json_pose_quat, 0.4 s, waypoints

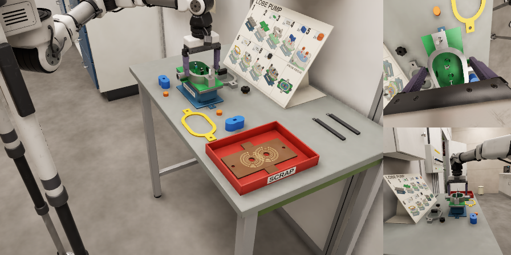R 696 -206 117, 0 0 -100, -94 34 0, 104. Camera -76 -941 633, 56 58 -58, 70 -71 -3
{"arm": {"position": [0.696, -0.206, 0.117], "rotation": [0.000, 0.576, -0.817, 0.000], "gripper": 0.104}}

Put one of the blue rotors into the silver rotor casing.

{"arm": {"position": [0.685, -0.241, 0.160], "rotation": [0.001, 0.680, -0.734, -0.001], "gripper": 0.064}}
